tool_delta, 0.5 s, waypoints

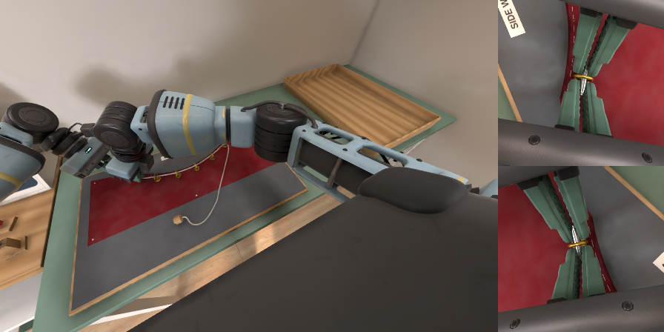R -325 409 267, -36 93 4, 15 1 99, 5. L -360 409 272, 54 84 -7, -13 0 -99, 6. Base. Camera 447, 0 80 60, 100 0 0

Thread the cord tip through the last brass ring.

R500501492500500500527 L497500498500500500494 B500500500
